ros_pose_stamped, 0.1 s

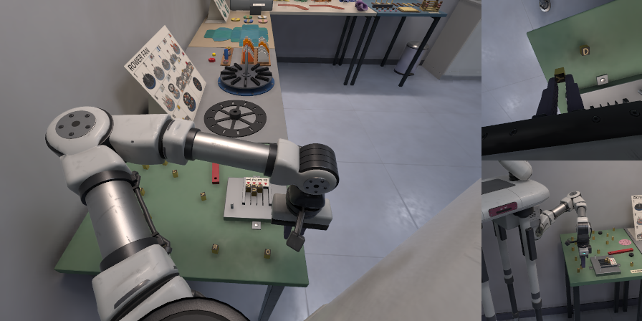R 381 -264 84, -1 1 -100, 61 79 0, 13. Base. Camera 239 -41 573, 60 -35 -72, -51 -86 0
pose: {position: {x: 0.3812, y: -0.2639, z: 0.0838}, orientation: {x: -0.325, y: -0.946, z: -0.002, w: 0.005}}
gripper: {position: 0.0135}
base: {forward: 0.0000, left: 0.0000, turn_left: 0.000}

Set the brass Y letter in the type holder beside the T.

pose: {position: {x: 0.4005, y: -0.2685, z: 0.0868}, orientation: {x: -0.130, y: -0.992, z: -0.005, w: 0.004}}
gripper: {position: 0.0098}
base: {forward: -0.0001, left: -0.0001, turn_left: 0.000}
